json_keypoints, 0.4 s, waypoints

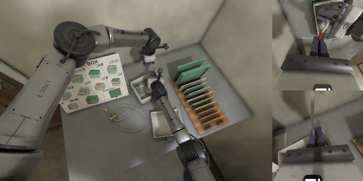R 663 43 106, 87 38 -32, 40 -92 0, 3. L 650 88 217, -1 0 -100, -89 -46 0, 5. Base. Head 17 66. Camera 217 18 803, 39 12 -91, 30 -95 0
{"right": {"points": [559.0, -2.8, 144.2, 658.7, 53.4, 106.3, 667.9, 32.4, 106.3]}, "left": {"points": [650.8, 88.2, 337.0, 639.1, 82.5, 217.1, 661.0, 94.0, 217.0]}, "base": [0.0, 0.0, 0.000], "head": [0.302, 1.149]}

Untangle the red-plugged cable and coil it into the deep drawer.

{"right": {"points": [562.3, 1.3, 138.3, 657.7, 67.2, 100.3, 675.6, 26.0, 100.3]}, "left": {"points": [652.2, 91.4, 332.0, 642.9, 86.6, 212.1, 660.4, 96.2, 212.0]}, "base": [0.1, -0.1, 0.000]}
